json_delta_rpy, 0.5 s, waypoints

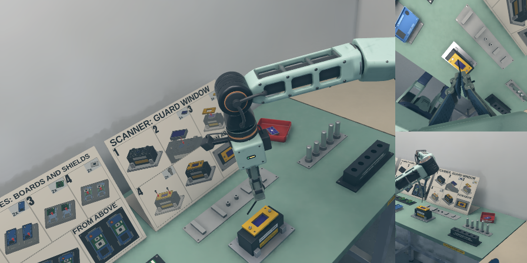R 475 75 180, -6 -10 -99, 87 -49 0, 3. Camera 27 461 793, 71 -41 -57, -59 -79 -16

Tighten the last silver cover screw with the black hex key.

{"arm": {"position": {"x": -7.1, "y": 26.9, "z": -0.6}, "rotation": {"roll": -15.8, "pitch": -3.1, "yaw": 49.3}, "grip": 0.00}}
